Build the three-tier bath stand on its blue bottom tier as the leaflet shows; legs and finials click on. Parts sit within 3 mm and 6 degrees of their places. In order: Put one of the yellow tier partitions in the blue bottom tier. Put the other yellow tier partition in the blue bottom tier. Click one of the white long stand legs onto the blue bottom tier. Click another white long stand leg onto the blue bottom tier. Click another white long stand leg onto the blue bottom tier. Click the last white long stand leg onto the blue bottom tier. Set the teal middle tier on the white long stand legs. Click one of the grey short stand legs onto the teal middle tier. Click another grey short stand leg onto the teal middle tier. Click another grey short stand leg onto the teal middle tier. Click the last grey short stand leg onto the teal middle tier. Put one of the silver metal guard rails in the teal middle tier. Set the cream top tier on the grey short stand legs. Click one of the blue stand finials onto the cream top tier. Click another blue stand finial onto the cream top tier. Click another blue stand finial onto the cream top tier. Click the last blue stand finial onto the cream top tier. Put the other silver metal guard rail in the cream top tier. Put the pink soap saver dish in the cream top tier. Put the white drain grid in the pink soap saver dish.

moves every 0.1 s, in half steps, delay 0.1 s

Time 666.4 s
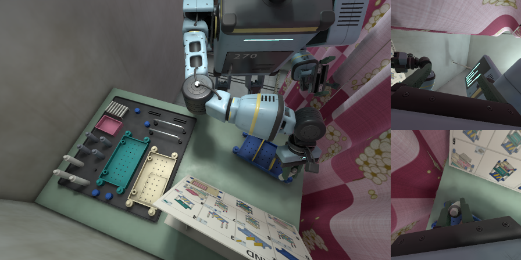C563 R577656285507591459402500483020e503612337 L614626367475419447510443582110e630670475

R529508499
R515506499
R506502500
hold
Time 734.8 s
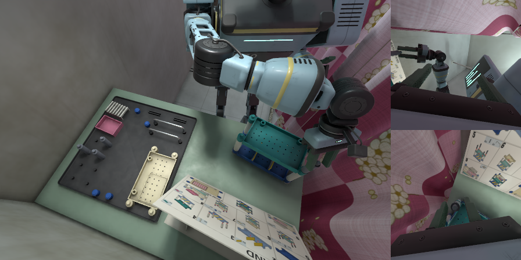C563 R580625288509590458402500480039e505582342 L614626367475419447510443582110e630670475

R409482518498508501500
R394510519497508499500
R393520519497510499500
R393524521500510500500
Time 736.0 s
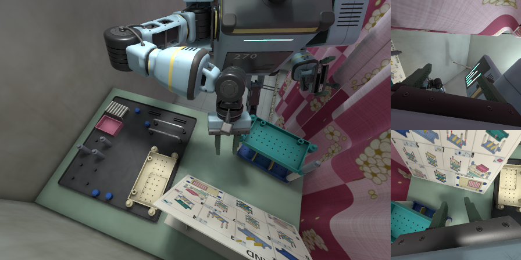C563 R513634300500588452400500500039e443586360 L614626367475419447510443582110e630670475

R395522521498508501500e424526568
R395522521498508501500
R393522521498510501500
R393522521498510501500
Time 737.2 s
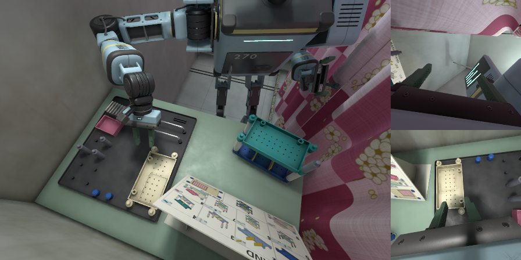C563 R444648313490585448402500519039e414607410 L614626367475419447510443582110e630670475

R394520519496510501500
R395522521498510501500
R395522521498510501500
R393522521497510503500e501520542 Le499500498
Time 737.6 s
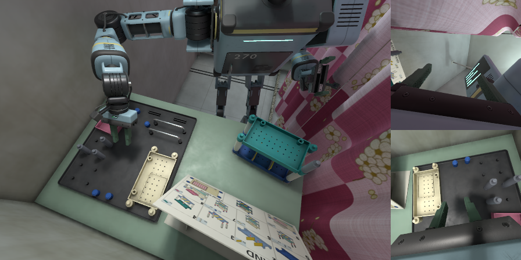C563 R421653317486583447404501526039e413611422 L614626367475419447510443582110e630670475

R393522521497508503500
R409522518496508501500
R429524515498506501500
R455520509498504501500
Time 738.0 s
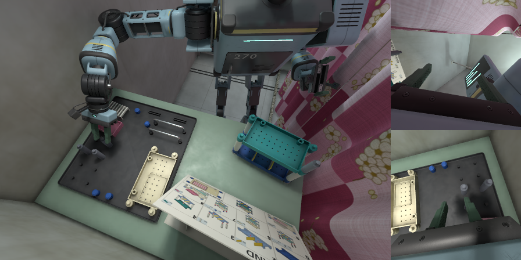C563 R401657320482582446405500531039e413613428 L614626368475419447510443582110e630670475

R475520506
R489514504
hold
hold
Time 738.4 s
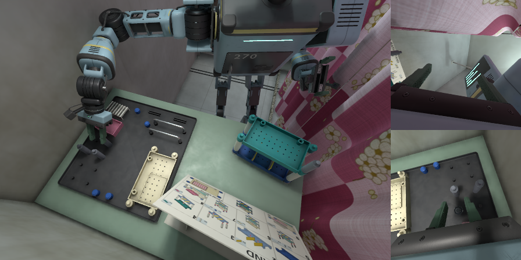C563 R398660321481582445405500532039e413614429 L614626367475419447510443582110e630670475

R500500500
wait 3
R500516500
R501536502502502499500
R501554502
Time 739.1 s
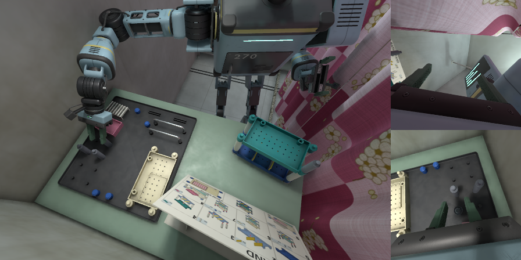C563 R398663321481582446405500533039e413613428 L614626368475419447510443582110e630670475

R501560502
R501552502
R501534502
R500516500
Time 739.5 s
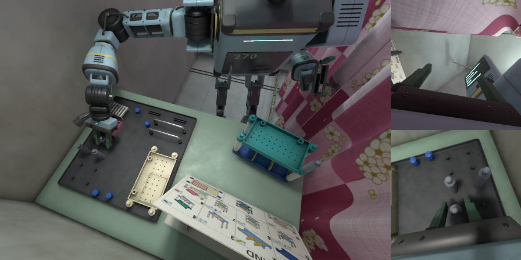C563 R398674321481582446406500533039e413613427 L614626367475419447510443582110e630670475

hold
hold
hold
R500500500501500502460
hold
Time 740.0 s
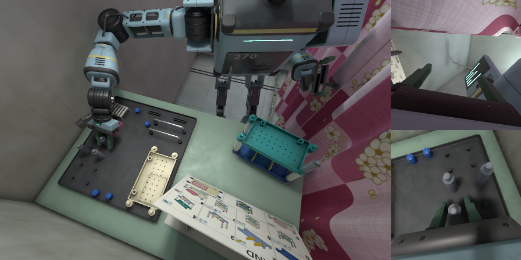C563 R398675321481582446406500533039e413613426 L614626367475419447510443582110e630670475

hold
hold
hold
hold
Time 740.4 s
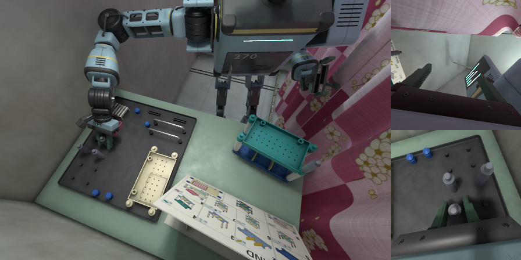C563 R398675321481582446406499533021e413613426 L614626367475419447510443582110e630670475

hold
hold
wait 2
R502486499
R506472500e504508511
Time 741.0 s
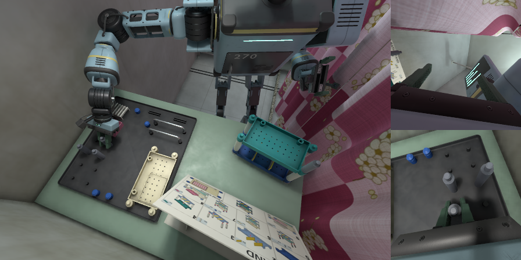C563 R398674321481582446406500533021e413613427 L614626367475419447510443582110e630670475

R521462499500498500500
R544458493499494498500
R571464491500492500500
R594468489500490500500
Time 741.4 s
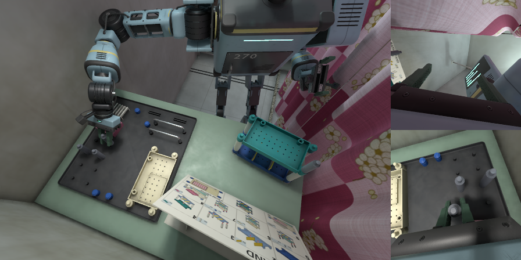C563 R407666321483582446405500530021e413614428 L614626367475419447510443582110e630670475

R604472490500488500500
R606472489499486498500
R604472488499486498500
R604474490500488500500
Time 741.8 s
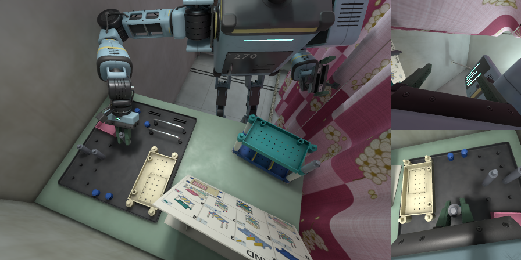C563 R430660319488582444402500521021e413612424 L614626367475419447510443582110e630670475

R606474489500488500500
R606472489500488500500
R604472490502488499500
R604472488501488497500
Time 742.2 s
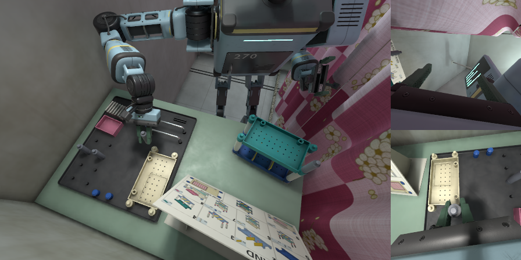C563 R453654317492582443401499512021e413609413 L614626367475419447510443582110e630670475

R604472488499488498500e510472429
R604472490500486500500e515466425
R604472490500486500500e521464419
R604474490500488500500e531466416
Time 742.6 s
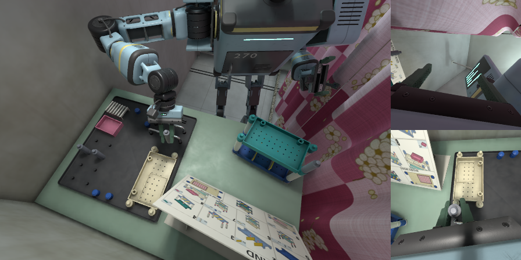C563 R475648315498582443400500503021e417602396 L614626367475419447510443582110e630670475

R604470490500488500500e537460416
R604470490500488500500
R604474490500488500500
R604474490499488498500
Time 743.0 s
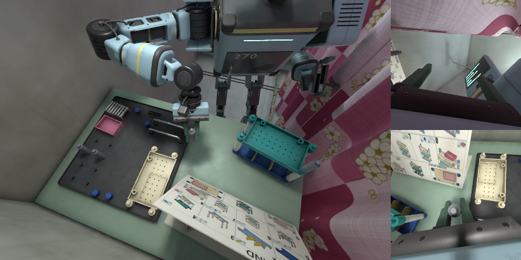C563 R498642313503582443400499494021e426594378 L614626367475419447510443582110e630670475

R604472490499488498500e564462426
R604472490500488500500e567458431
R606472489500486500500
R606474489500486500500
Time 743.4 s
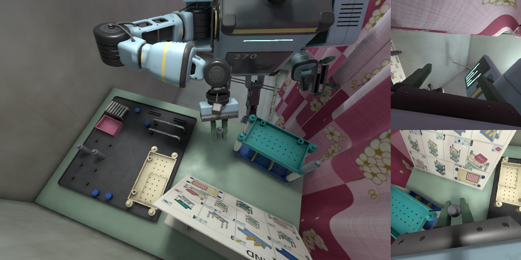C563 R521636311508582444401500485021e441586362 L614626367475419447510443582110e630670475

R604478490499488498500
R605488492499488498500
R606492489500488500500e588482453
R608496489498488501500e593484458
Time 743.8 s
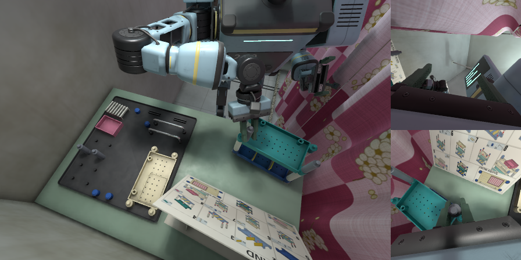C563 R544633310514582445403500476021e460582350 L614626367475419447510443582110e630670475

R609496491498486501500e593490464
R609498491499486498500e591498469
R607498491499488498500e593500475
R607498491499488498500
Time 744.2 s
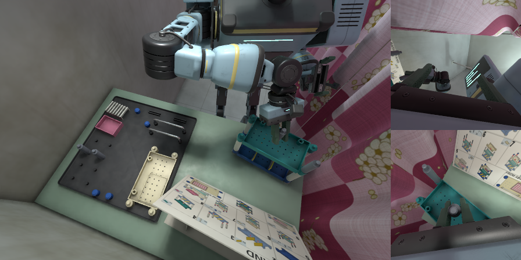C563 R568633308519582446406500467021e480580344 L614626367475419447510443582110e630670475

R607500491498486501500
R604496490498486501500
R590498491499490498500
R570502493499492498500
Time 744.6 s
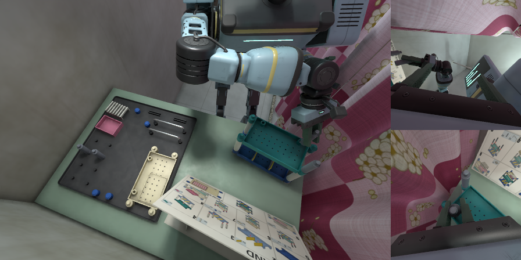C563 R590633306523582448409500459021e499582341 L614626367475419447510443582110e630670475

R547506495
R528506497498496501500
R515504499
R506502500
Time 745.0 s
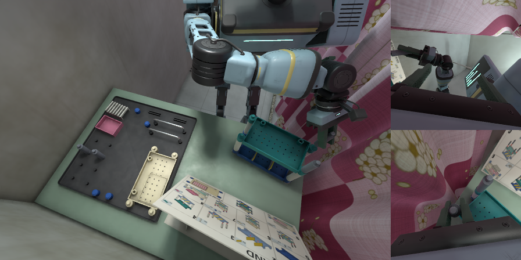C563 R597634306525582449410499456021e506584341 L614626367475419447510443582110e630670475

hold
hold
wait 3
R498508501
R496516501
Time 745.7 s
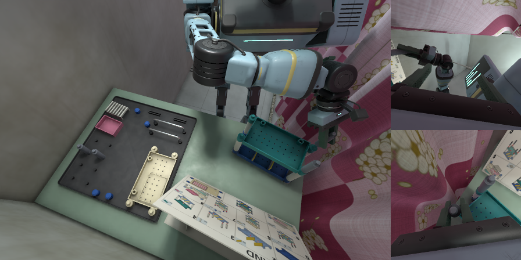C563 R597634306525582448410499456021e506584341 L614626367475419447510443582110e630670475

R496520501
R498522501
R500524500
R500526500
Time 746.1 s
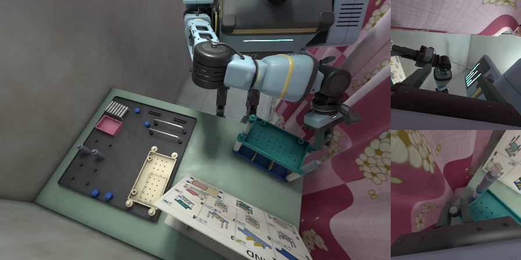C563 R597639306525582448410500456021e506586340 L614626368475419447510443582110e630670475

R498530501
R499532503502500499500
R498534501
R498530501
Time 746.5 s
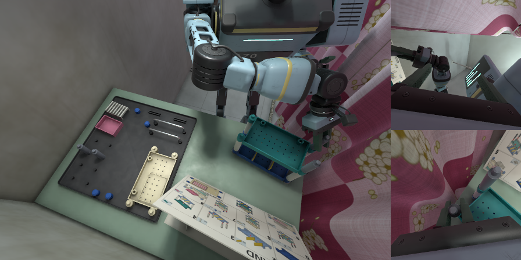C563 R597640306526581448410500456021e506588340 L614626368475419447510443582110e630670475

R498518501
R498504501
R498502501
hold
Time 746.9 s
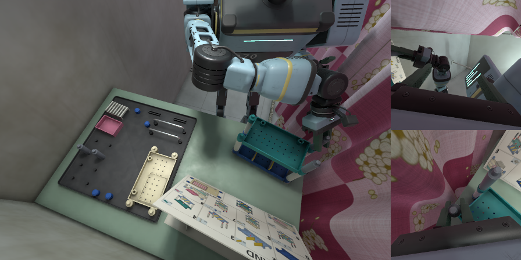C563 R597640306526582449410501456020e506587340 L614626367475419447510443582110e630670475

hold
hold
R500500500500500500500
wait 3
R500500500500500500519
R498500501
R499500503498500501500
hold
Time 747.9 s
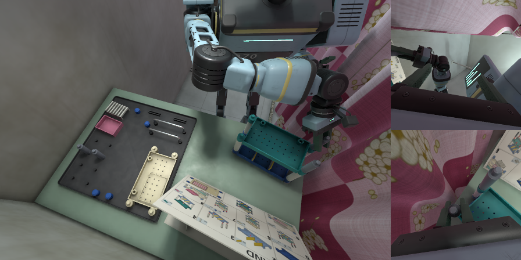C563 R597640306526582449410501456020e506587340 L614626367475419447510443582110e630670475

hold
R498500501
hold
hold
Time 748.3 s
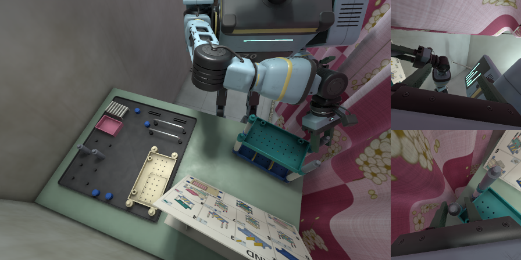C563 R597640306526582448410500456039e505587340 L614626367475419447510443582110e630670475

hold
R500492500
R500482500
R500464500
R500448500
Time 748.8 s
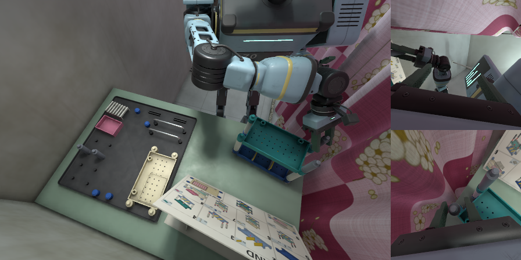C563 R597638306526582449410500456039e505585341 L614626367475419447510443582110e630670475

R485432501
R466424499503504501500
R434446499503508501500
R406484502503510501500
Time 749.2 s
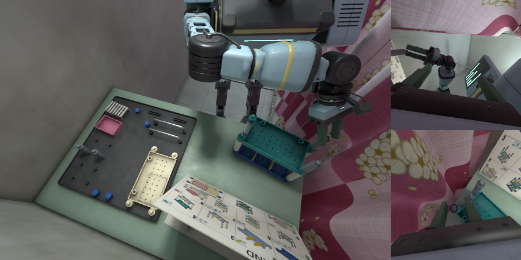C563 R592623306524582449410500457039e499578343 L614626368475419447510443582110e630670475

R391510501503512501500
R389518502503512501500
R389522504504512501500
R391522503504514501500
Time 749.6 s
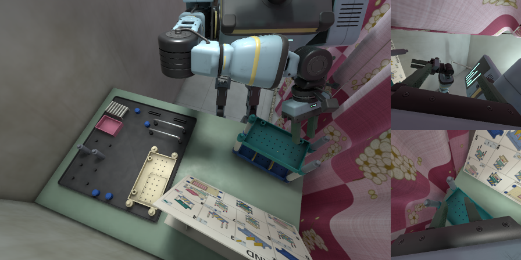C563 R568625306519583448406500465039e478580344 L614626367475419447510443582110e630670475

R391522501503514501500
R391522501503512501500e412510532
R389522504504512501500
R392522505504512501500
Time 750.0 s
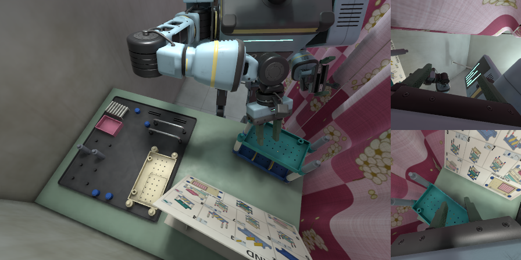C563 R545629306514584448403500474039e458583351 L614626367475419447510443582110e630670475

R391522503505512503500
R391522501505512503500
R391522503503514501500e422520558
R391522503503514501500
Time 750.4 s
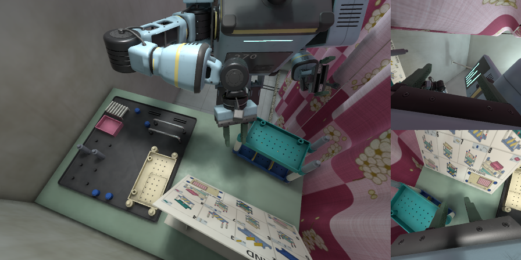C563 R521634306509586449401500483039e440588362 L614626367475419447510443582110e630670475

R391520503503512501500
R391522503504512501500
R391520501503512501500
R391520503503512501500
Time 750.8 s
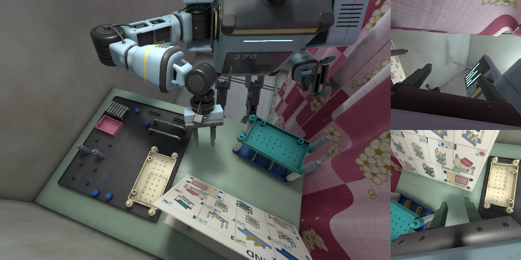C563 R497638307504587450400500493039e427595376 L614626367475419447510443582110e630670475

R391522503503514501500e460522568
R391522503504514499500
R391520503502512499500
R389522504503512501500
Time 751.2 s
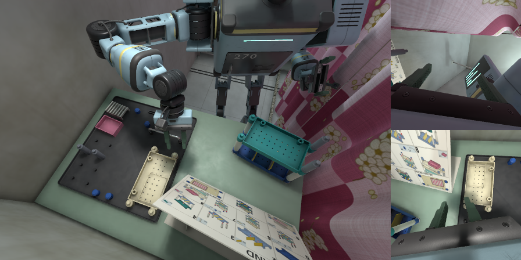C563 R473643307500588452400501502039e419600391 L614626367475419447510443582110e630670475

R389520504503512501500
R391520503504512501500
R391520503503514501500
R391520503502514499500
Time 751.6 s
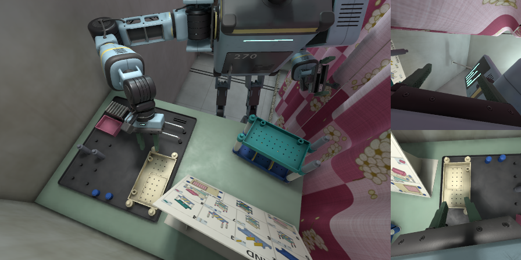C563 R449647307495589454401500511039e415605402 L614626368475419447510443582110e630670475

R391522503502512499500
R391520503503512501500
R391520503503514501500
R391520503503514501500
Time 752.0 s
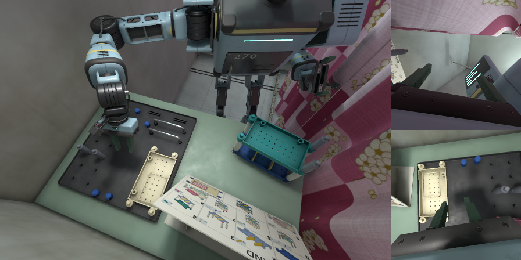C563 R426652308491589456402500520039e414607408 L614626368475419447510443582110e630670475

R389522504503512501500
R394520504502512499500
R408520504502510499500
R427520502503508501500
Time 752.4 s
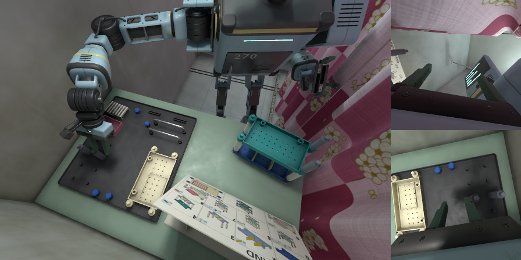C563 R403656308488590459404501529039e414608408 L614626367475419447510443582110e630670475

R452520501501506502500
R473520503500504500500
R488514502
R497506499
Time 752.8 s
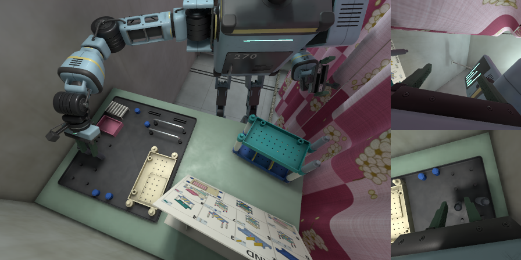C563 R393661309487591460405501533039e414609407 L614626367475419447510443582110e630670475

hold
R500500500
hold
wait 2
R503516501
